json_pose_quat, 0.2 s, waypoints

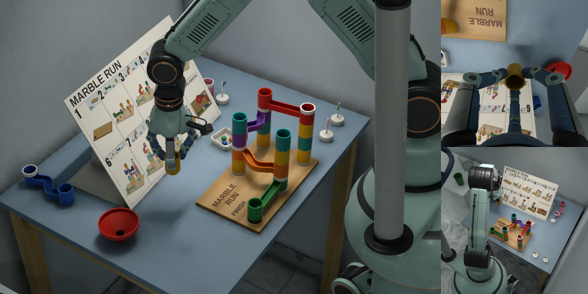R 406 235 152, 1 1 -100, 37 93 1, 27, tips 0 -22 145, 19 11 145, -18 11 145. Base. Camera -413 1120 1202, 47 -60 -65, -80 -61 -1
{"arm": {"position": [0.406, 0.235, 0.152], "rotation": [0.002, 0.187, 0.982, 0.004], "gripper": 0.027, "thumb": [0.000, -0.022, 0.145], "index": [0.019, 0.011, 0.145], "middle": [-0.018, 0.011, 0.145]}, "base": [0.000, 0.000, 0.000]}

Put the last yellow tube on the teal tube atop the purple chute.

{"arm": {"position": [0.393, 0.194, 0.182], "rotation": [-0.001, 0.226, 0.974, 0.001], "gripper": 0.012, "thumb": [0.000, 0.006, 0.129], "index": [-0.015, -0.008, 0.120], "middle": [0.014, -0.008, 0.120]}}
